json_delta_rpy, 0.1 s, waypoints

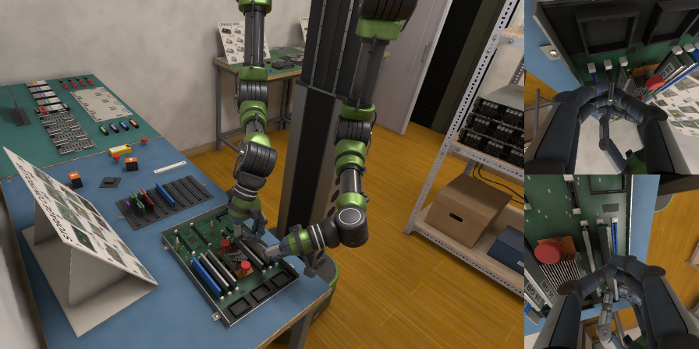R 444 182 61, -21 12 -97, -97 8 22, 0, tips 0 -1 141, 12 6 146, -12 7 146. L 448 248 50, 17 -64 -74, 93 -13 33, 0, tips 0 8 145, 12 -9 146, -12 -10 146. Base. Camera 908 609 702, -62 -55 -57, -70 71 7

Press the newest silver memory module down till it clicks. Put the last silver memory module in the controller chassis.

{"right": {"position": {"x": 0.8, "y": -0.3, "z": -0.3}, "rotation": {"roll": 0.1, "pitch": -0.2, "yaw": -0.2}, "thumb": {"thumb_x": 0.0, "thumb_y": 9.0, "thumb_z": -6.0}, "index": {"index_x": 0.0, "index_y": -12.0, "index_z": -7.0}, "middle": {"middle_x": 0.0, "middle_y": -11.0, "middle_z": -6.5}}, "left": {"position": {"x": -0.2, "y": 0.3, "z": 0.1}, "rotation": {"roll": 0.0, "pitch": 0.4, "yaw": -0.2}, "thumb": {"thumb_x": 0.0, "thumb_y": -16.0, "thumb_z": -8.6}, "index": {"index_x": 0.0, "index_y": 11.8, "index_z": -4.9}, "middle": {"middle_x": 0.0, "middle_y": 12.5, "middle_z": -5.1}}, "base": {"forward": -0.1, "left": -0.4, "turn_left": 0.0}}
